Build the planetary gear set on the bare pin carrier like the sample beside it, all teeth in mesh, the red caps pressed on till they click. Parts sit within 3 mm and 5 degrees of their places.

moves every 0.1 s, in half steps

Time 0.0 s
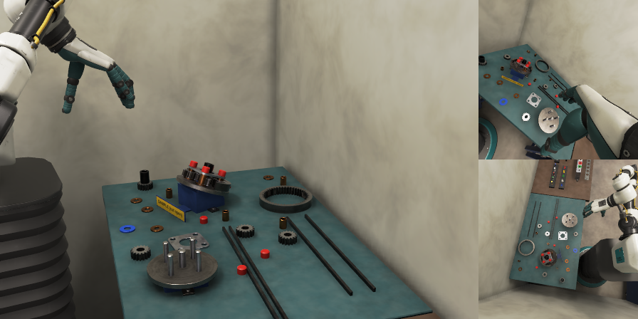C519 R428572538500600500590500543096t515488623i521606624m504606625r487607622l472604602e403556456

R499496506
R499490506e508504502
R499480506e502488501
R497464505e495468497
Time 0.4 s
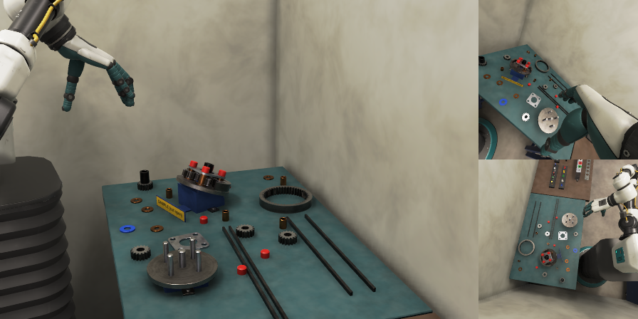C519 R428570538500600500590500543096t515488623i521606624m504606625r487607622l472604602e403555456

R497450507e486448496
R498440508e468426492
R498440508e469426495
R498446508e486442498
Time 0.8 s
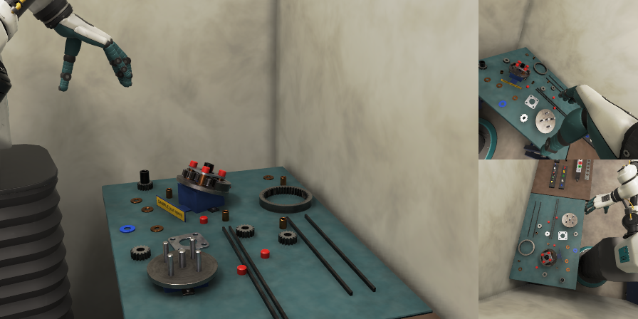C519 R427559538500600500590500543096t515488623i521606624m504606625r487607622l472604602e396541455

R500450509e501456498
R503452508e507460499
R503452508e509460500
R503450508e507458499
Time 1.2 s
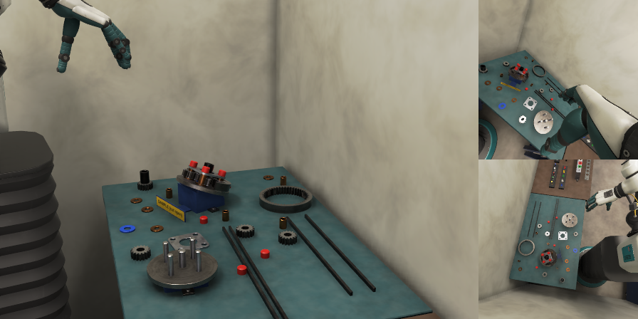C519 R428551538500600500590500543096t515488623i521606624m504606625r487607622l472604602e394530454

R501450507e507458499
R501452507e509462500
R501456507e513468500
R501456507e513470500
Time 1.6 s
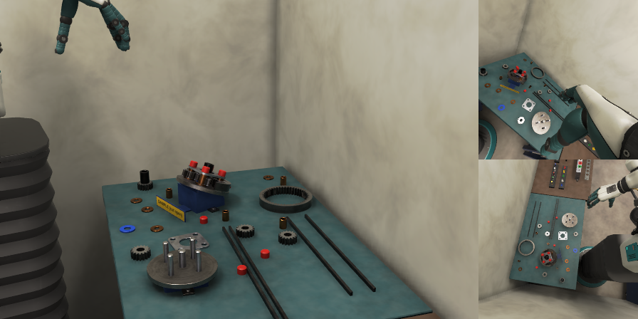C519 R428542538500600500590500543096t515488623i521606624m504606625r487607622l472604602e393520454

R501464507e528484502
R501474507e536500503
Re531510504
hold
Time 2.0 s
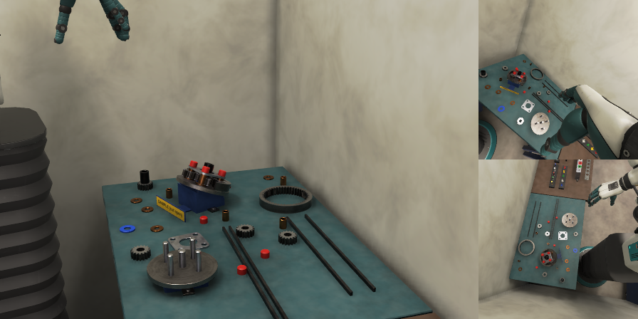C519 R428538538500600501590500543096t515488623i521606624m504606625r487607622l472604602e397517454

hold
R499496506
hold
R500494509
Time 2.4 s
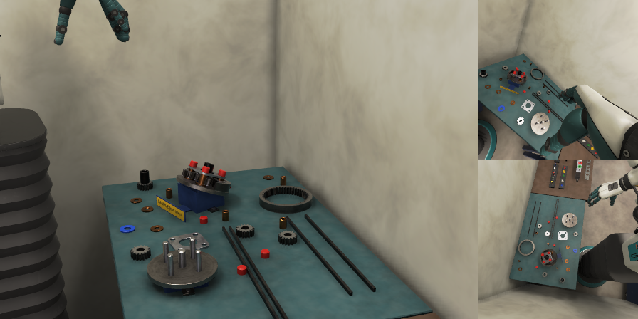C519 R428539538500600500590500543096t515488623i521606624m504606625r487607622l472604602e397518454

R509494518504498506500
R518494528509494513500
R528496539516492518500
R539496544521490521500
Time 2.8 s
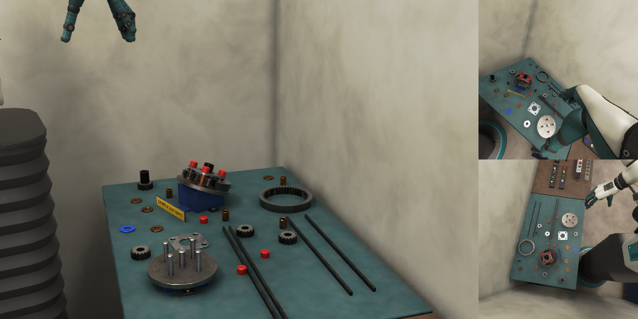C519 R431539543491599507588504547096t515488623i521606624m504606625r487607622l472604602e397516455

R553498551526492525500
R567502551528496524500
R581508549531502523500
R593516543532506521500
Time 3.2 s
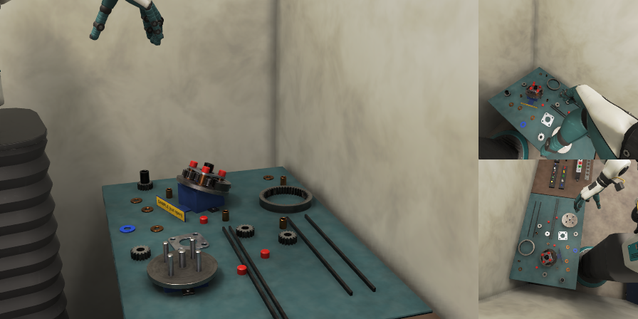C519 R443540552475593526586509550096t515488623i521606624m504606625r487607622l472604602e402514457

R603524534531510519500
R608534524528514515500
R609542513524518511500
R607546503521522507500
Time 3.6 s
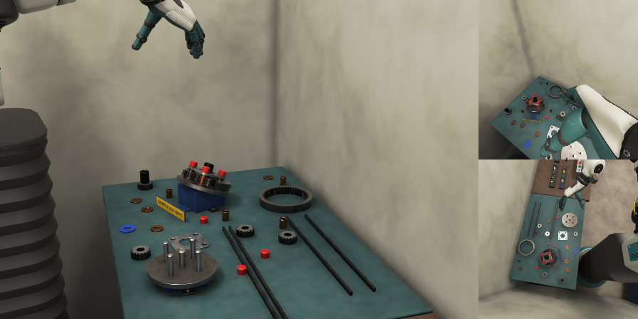C519 R464547555469584544589510544096t515488623i521606624m504606625r487607622l472604602e409513461

R603552492516524503500
R597556485513524501500
R592560478509524500500
R586560471505524498500
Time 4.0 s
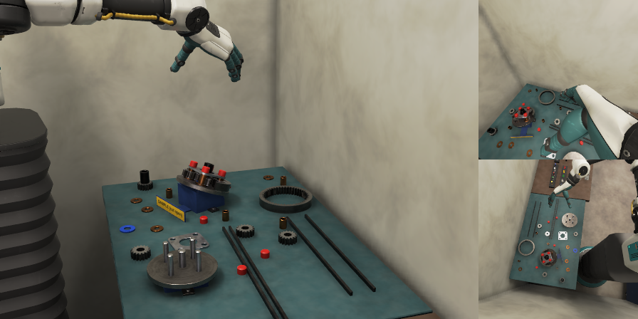C519 R482559552475580555595509530096t515488623i521606624m504606625r487607622l472604602e414514463

R574558468502522496500
R563552469500520496500
R548544472499516497500
R538534476499514497500
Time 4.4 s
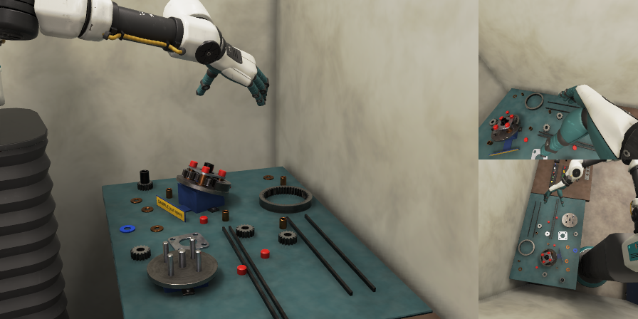C519 R494569546483580558598507518096t515488623i521606624m504606625r487607622l472604602e417516465

R523520484
hold
R499498502
hold
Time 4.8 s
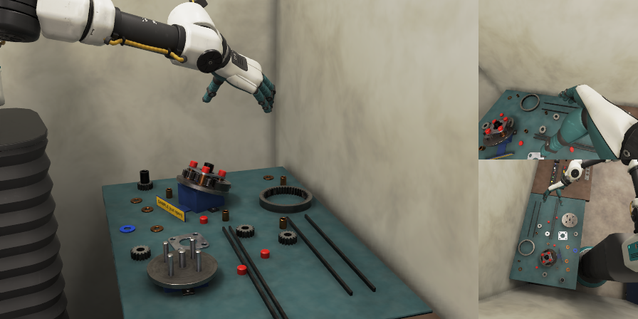C519 R497571544485580558599506516096t515488623i521606624m504606625r487607622l472604602e418516465

hold
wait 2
R496494505
hold
hold
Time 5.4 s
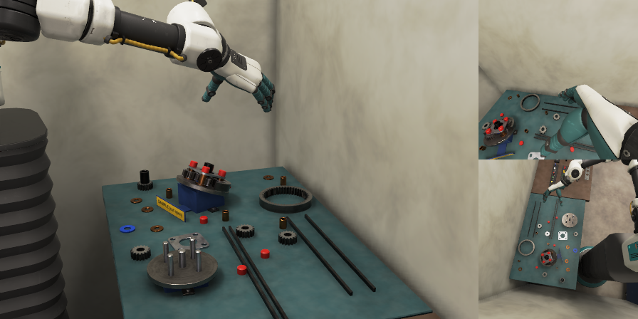C519 R496571545485580558599506516096t515488623i521606624m504606625r487607622l472604602e418516465

hold
R499496502
R498494504
R498492508504502500500
R500486515511506501500
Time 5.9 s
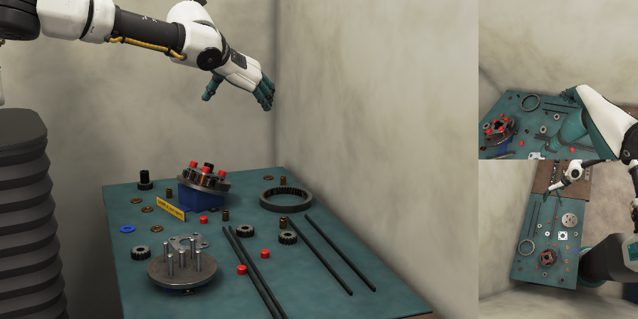C519 R496570545486580559599506516096t515488623i521606624m504606625r487607622l472604602e418516465

R502478521520510500500
R503468526528514502500
R504458530536518503500
R505448533543520507500
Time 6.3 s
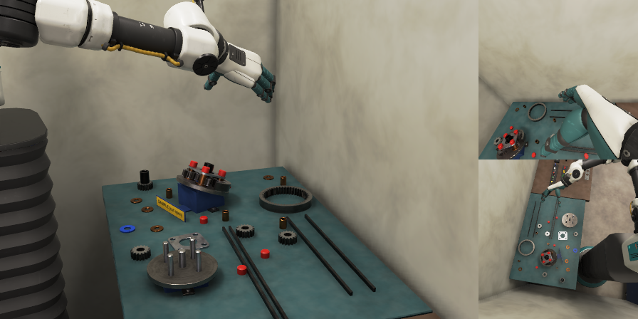C519 R498565550490569572600506508096t515488623i521606624m504606625r487607622l472604602e417519464

R506440536551524508500
R509434533557528511500
R512426527564532514500
R514418517569534517500
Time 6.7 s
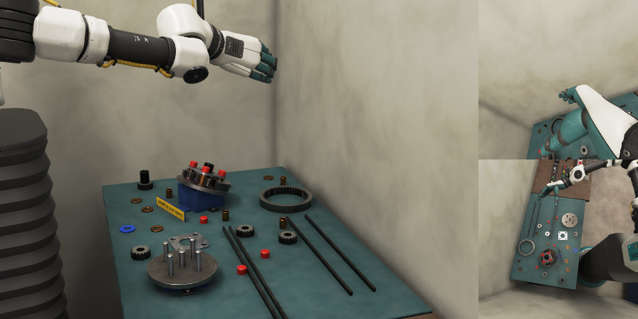C519 R500551556502538593599512493096t515488623i521606624m504606625r487607622l472604602e415525462

R515416507576534522500
R516418494580536526500
R517424482585538531500
R518432471588538534500
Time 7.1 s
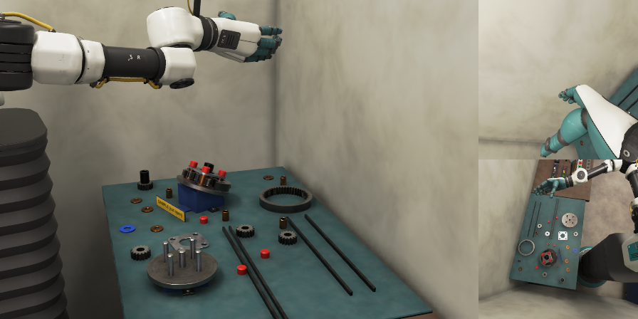C519 R504534556523489597592535482096t515488623i521606624m504606625r487607622l472604602e414534460

R517446459592538540500
R516464450594536545500
R514488445596536551500
R512512441596536555500
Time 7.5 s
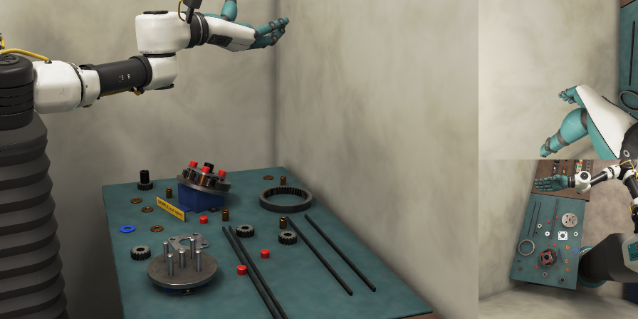C519 R509525545554448566573568494096t515488623i521606624m504606625r487607622l472604602e412548460

R508540444595536562500
R504568449595536566500
R495596458595538570500e494590532
R486626469595538577500
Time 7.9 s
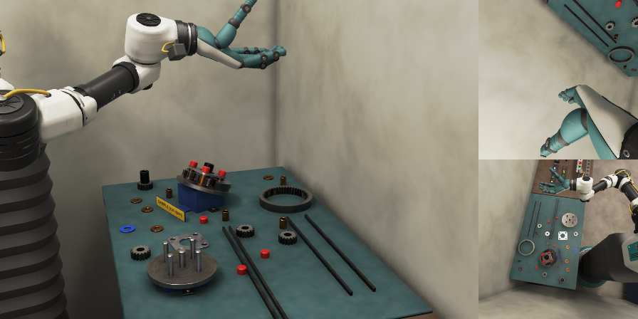C519 R511538532587453515541586531096t515488623i521606624m504606625r487607622l472604602e411564464

R476648485593538580500
R468660503586536581500
R458660518578536580500
R448658531570534577500
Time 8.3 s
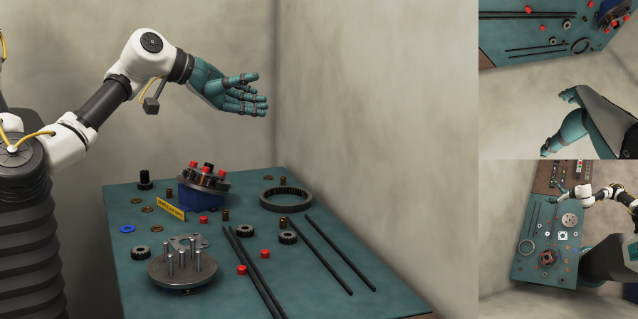C519 R505570529597507478511568572096t515488623i521606624m504606625r487607622l472604602e409584475

R440648545562534575500
R431636554557530573500
R424620564551528570500
R420604569544524567500
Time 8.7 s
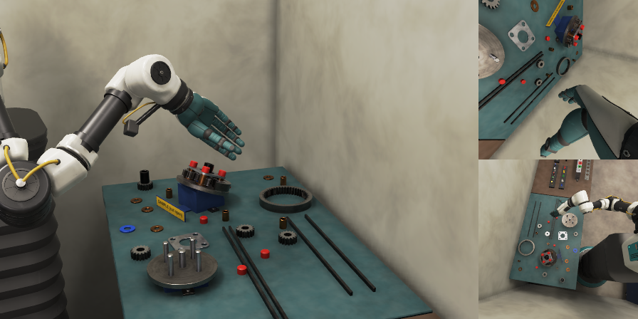C519 R492599538575560473503538593096t515488623i521606624m504606625r487607622l472604602e404599488

R417588574539522564500
R417572574533518562500
R419556570529516557500
R423544566524512553500
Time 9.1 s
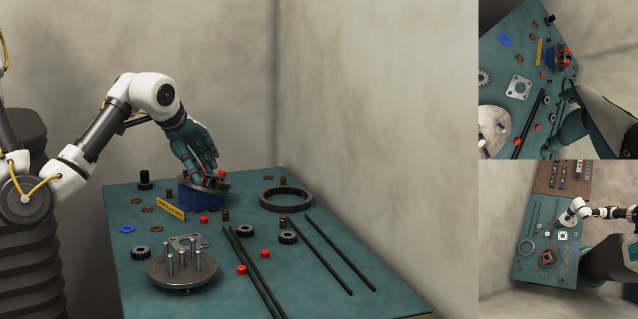C519 R475616552541590483504516599096t515488623i521606624m504606625r487607622l472604602e400608501

R428532561520510547500
R436522557516508541500
R443516551515506535500
R452510542511504529500
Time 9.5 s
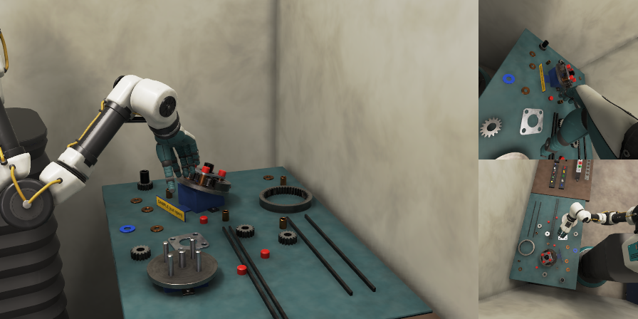C519 R461622563513599493507506600096t515488623i521606624m504606625r487607622l472604602e397612511

R461506533507504523500
R471504524505502518500
R482500516504502511500
R490500508502500505500
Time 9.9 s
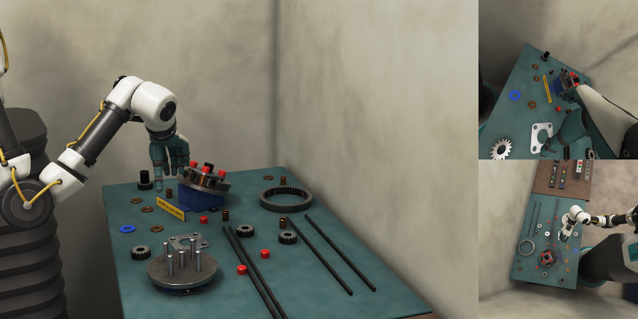C519 R455623568501600497508503600096t515488623i521606624m504606625r487607622l472604602e395614515

R496498505
hold
hold
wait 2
Ri499500500m500491500r500498500
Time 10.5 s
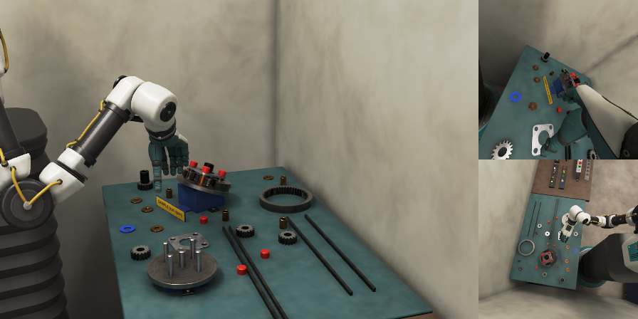C519 R454623569500600498508502600096t515488623i521606624m504606625r487607622l472604602e395614515

Ri497500500m500470494r500475500l501490505
Ri495500500m501447474r501445484l504460505
Ri495500500m502450453r502441459l507438483
Rm502470457r502462446l506448457
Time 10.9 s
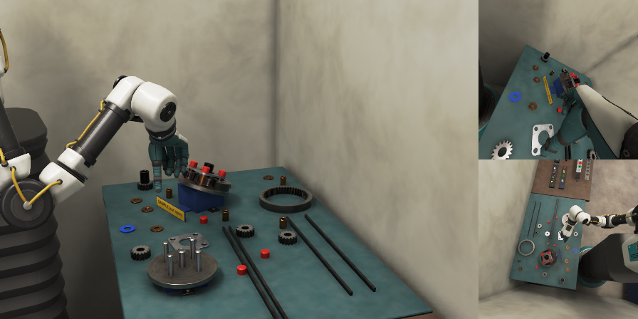C519 R454623569500600498508502600076t515488623i516605624m505553599r488552605l476562606e395614515

Rr502488462l503476456
Rl500498474
Rm500500498l500501493
Rr500500499l501500498
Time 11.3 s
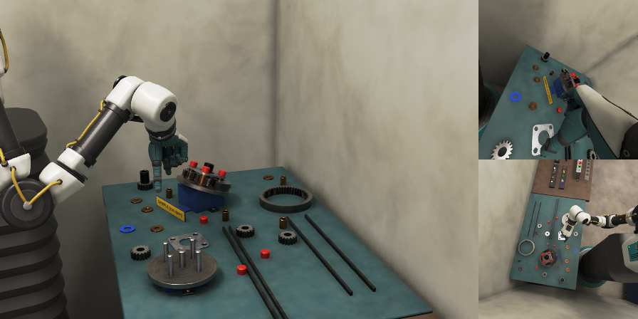C519 R454623569500600498508502600072t515488623i515605624m506544574r490540567l479538562e395614515

Rl501500498
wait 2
Rl500500499 B499500501
B492504507
B479511517
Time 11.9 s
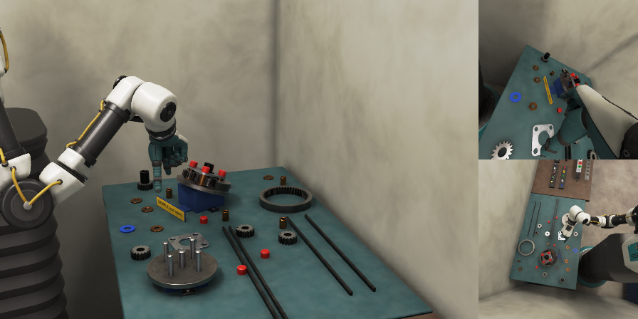C519 R454623569500600498507502600072t515488623i515605624m506544574r490540566l479539560e394614515

R492494503500500500500 B466518528
B458521534
R486492502 B456521534
B463518529
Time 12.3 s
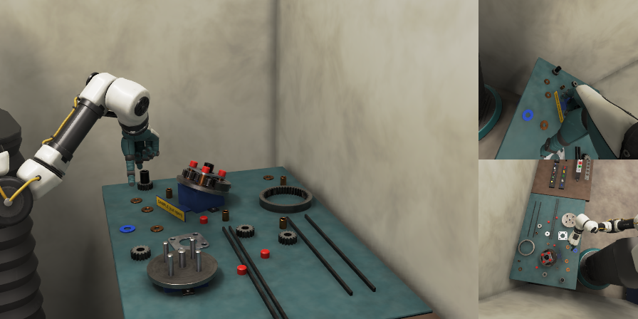C519 R434622579500600498498502600072t515488623i515605624m506544574r490540566l479539560e380614520

B477512519
hold
hold
hold
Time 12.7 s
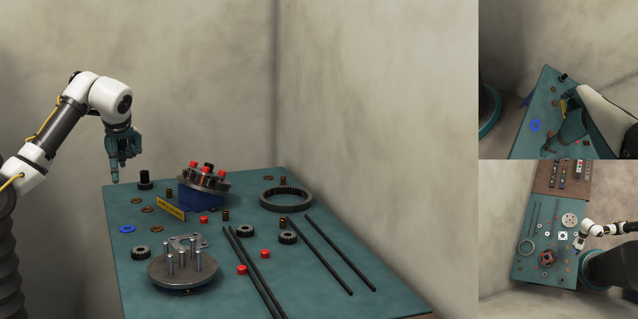C519 R428623582500600498495502600072t515488623i515605624m506544574r490540566l479539560e377614521

hold
hold
hold
hold
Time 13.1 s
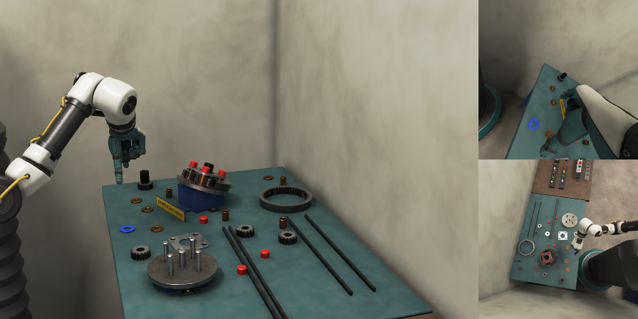C519 R428623582500600498495502600072t515488623i515605624m506544574r490540566l479539560e376614521

hold
hold
hold
hold
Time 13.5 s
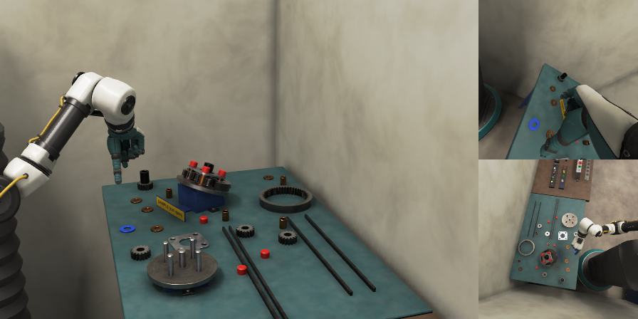C519 R428623582500600498495502600072t515488623i515605624m506544574r490540566l479539560e376614521

hold
hold
hold
hold
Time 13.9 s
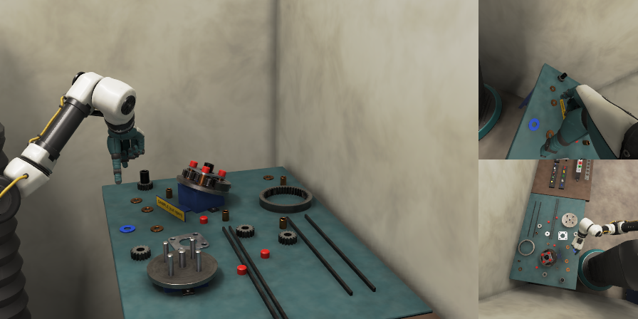C519 R428623582500600498495502600072t515488623i515605624m506544574r490540566l479539560e376614521

R499516502t500506502i500488502
R499536502t500512501i500483498
R497560501i500485496
R497572501t500511499i500487486
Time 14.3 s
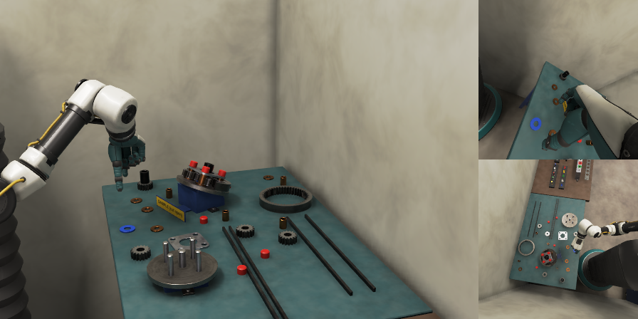C519 R428629582500600498495502600053t515498625i515588623m506544574r490540566l479539560e373615521

R497582501t500509495i501488485
R497582501t500511488i500496492
R499576502t501511484i501497495
R497566501t499504491
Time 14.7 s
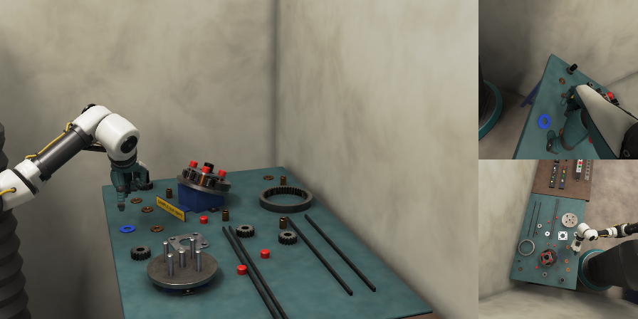C519 R428645582500600498495502600034t516512614i516579610m506544574r490540566l479539560e366617522

R499552502t500505493
R499538502t500507498i501494498m500500499r500500499l500500499
R499520502t501503497i499500500m500500501l500501500
Ri499501501m500500501l500501500
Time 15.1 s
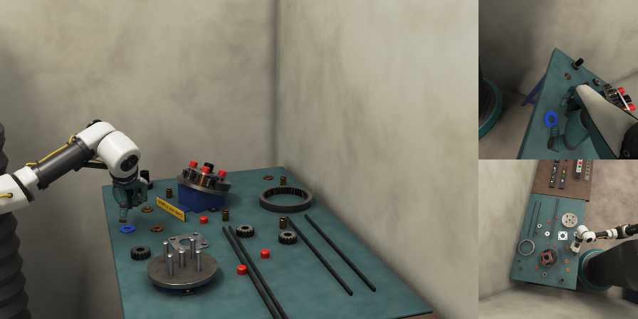C519 R428654582500600498495502600025t516519607i517574607m506544574r490540566l479539559e363617523

R497500501t500498499l500500501
Ri500501500
Rm500500499
hold
R499500502
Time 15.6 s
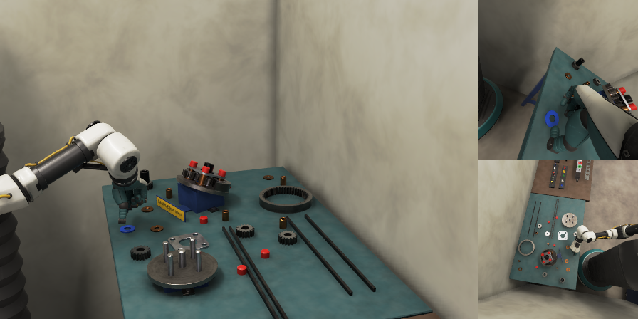C519 R428654582500600498495502600028t516517607i516577608m506544574r490540566l479539560e363617523

R501512503498500499500r500500501
R501528503
R501534503
R499532502
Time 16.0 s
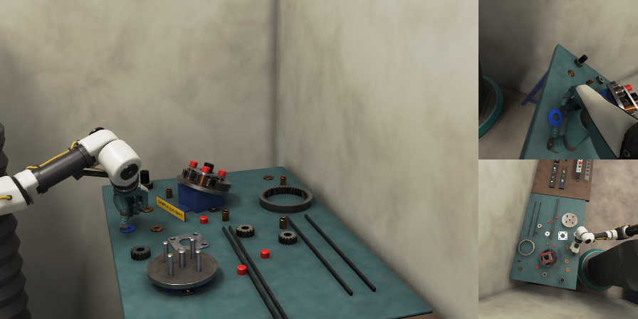C519 R428659582500600497495503600028t516517607i516577608m506544574r490540566l479539560e362618524

R497524501
R499516502
R499508502
hold
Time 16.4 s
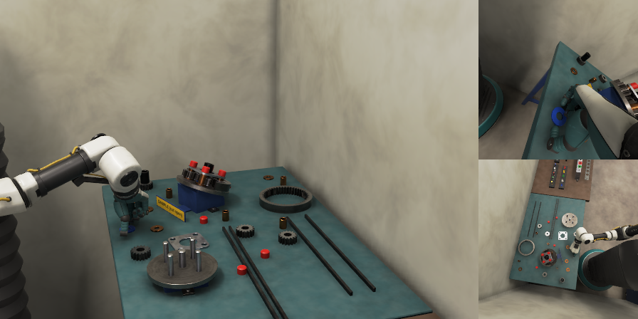C519 R428662582500600497495503600028t516517607i516576607m506544574r490540566l479539560e362618525

hold
Rt500505500i500496501
hold
Rt501505500i501495501
Ri501495501
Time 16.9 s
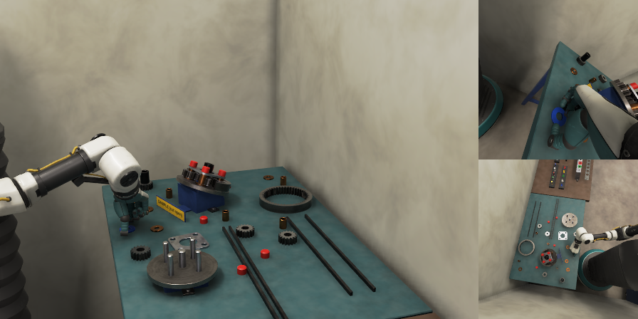C519 R428662582500600497495503600021t516522607i517572607m506544574r490540566l479539560e362618525

Ri501495500
Rt500498500i500498500
Rt500500499r500500499l500500499
Rt500502499i500497499m500500497r500500497l501500497
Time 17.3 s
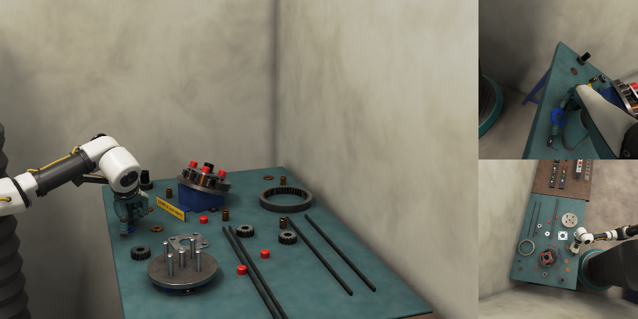C519 R428662582500600497495503600021t517521606i517569607m506544574r490540566l478539560e362618525

R500496500
R500488500t500504499i501495499m500500497r500500497l501500497
R500476500m500500497r500500497l500500497
R504458495m500500497r500500497
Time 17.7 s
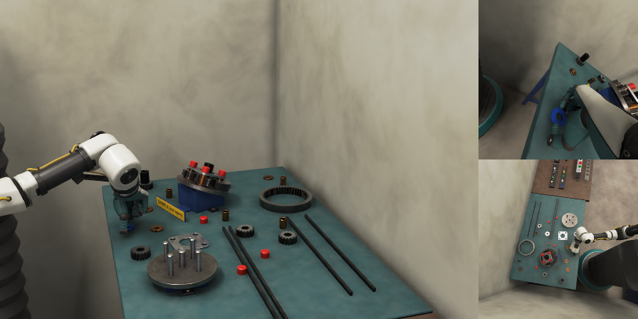C519 R428660582500600497495503600020t517522607i517570608m506544570r490540562l479539556e362618524

R511446485m500500497r500500497l500500498
R526442463
R538444442m500500497r500501498l500501498
R550448424
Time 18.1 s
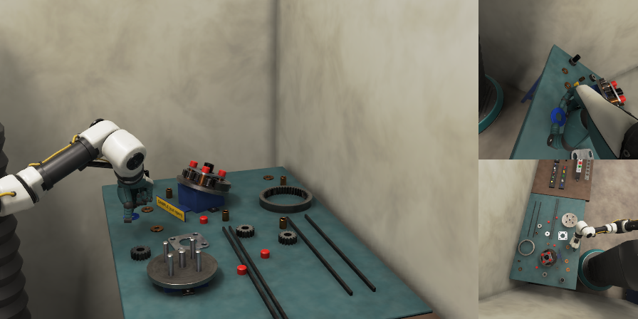C519 R434649573501600497495503600020t517522607i517570608m506544566r491540559l479540553e369614514

R556454416
R561458411m500501499r499501499l500501499
R561460411
R561462411
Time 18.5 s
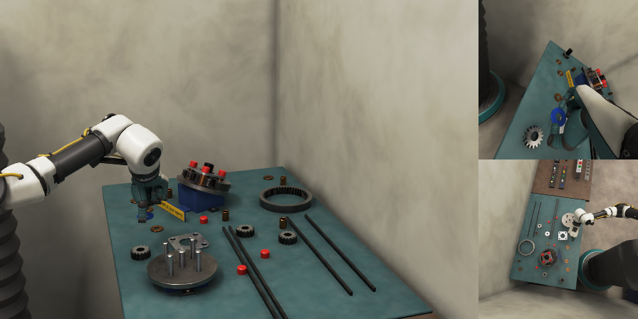C519 R445642556500600497495503600020t517522607i517570608m506545565r490541558l478541552e383599491

R563462410
R564462409
R563464410
R560472413
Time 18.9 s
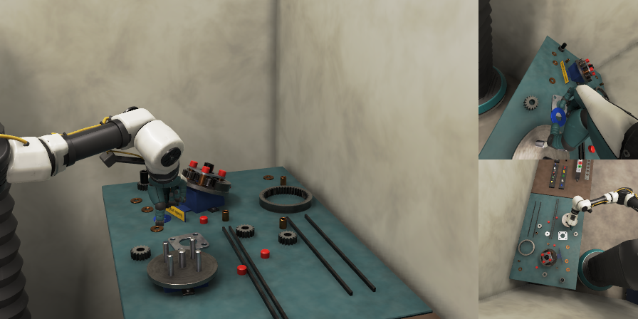C519 R458636538500600497495503600021t517522607i517570608m506545565r490541558l478541552e392580477

R555482420
R544500432
R536514446
R522526466
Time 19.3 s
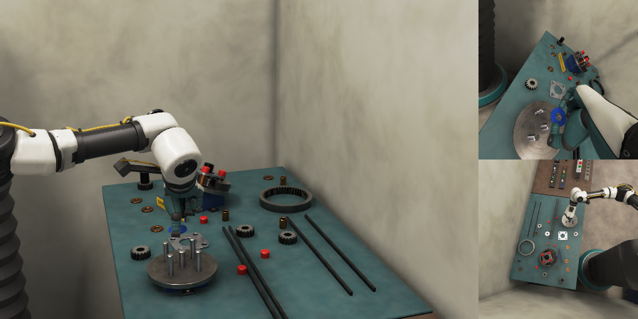C519 R466637525500600497495503600021t517522607i517570608m506545565r490541558l478541552e396574476

R510530483498498499500
R503520495
hold
R499498502
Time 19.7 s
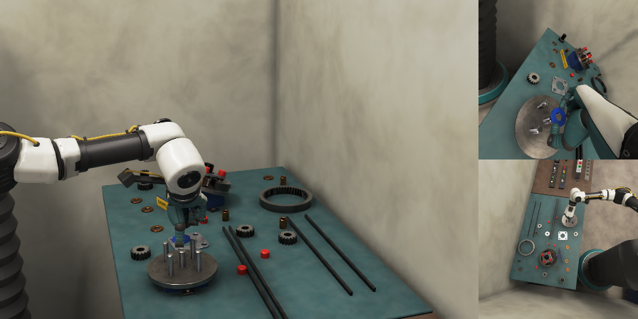C519 R467640524501600497494503600021t517522607i517570608m506545565r490541558l478541552e397578479

hold
R497498501
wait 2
R497500501
R498506499502502501500
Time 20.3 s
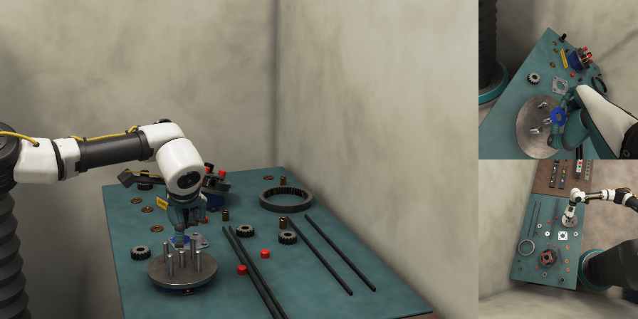C519 R467641524501600496494504600021t517522607i517570608m506545565r490541558l478541552e396578479

R497516501
R499520502
R499518502
R497512501
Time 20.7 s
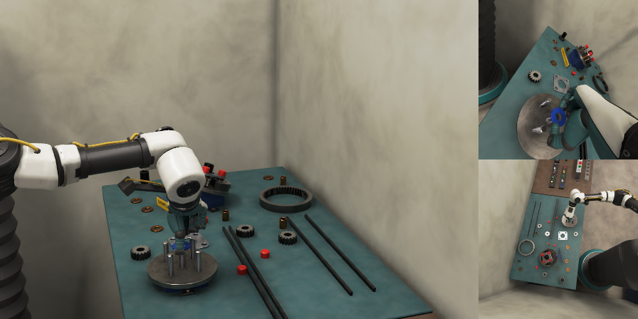C519 R467645524500600498495502600021t517522607i517570608m506545565r490541558l478541552e396581481

R497508501
R497508501499500497500
R497506501501500489500
R497504501502500481500
